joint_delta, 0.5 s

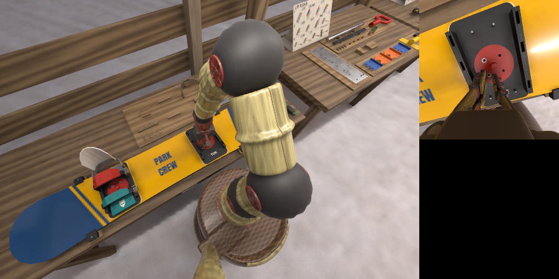R joints 12 -6 44 119 0 22 8, 372 -70 53, 1 0 -100, -34 -94 0, 15. Torso joints 222. Base. Camera 27 152 867, 38 -28 -88, -59 -81 0

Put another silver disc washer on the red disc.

R498479479509499533504508 B500500500
